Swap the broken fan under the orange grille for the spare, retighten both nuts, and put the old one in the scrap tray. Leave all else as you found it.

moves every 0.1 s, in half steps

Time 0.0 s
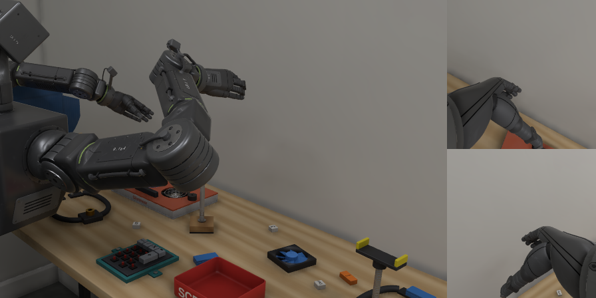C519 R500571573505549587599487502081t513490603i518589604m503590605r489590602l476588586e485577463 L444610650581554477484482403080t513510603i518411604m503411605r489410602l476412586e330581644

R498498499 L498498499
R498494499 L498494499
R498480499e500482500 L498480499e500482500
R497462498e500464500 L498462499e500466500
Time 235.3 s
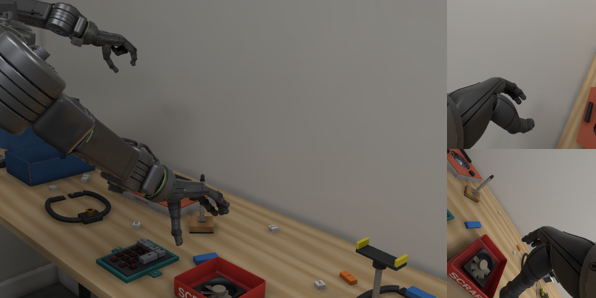C519 R492618483537593501563475573081t513486601i517588604m503592603r490592600l476591584e439538410 L432571635532591525412538472037t512485604i520436605m505436606r492466556l482467550e325531638

hold
hold
hold
hold
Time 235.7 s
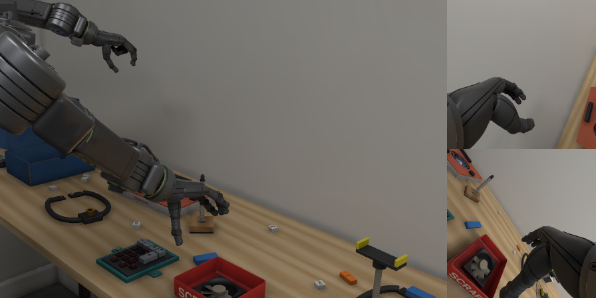C519 R492618483537593501563475573081t513486601i517588604m503592603r490592600l476591584e439538410 L432570635532591525412538472037t512485604i520436605m505436606r492466556l482467550e325531638

done
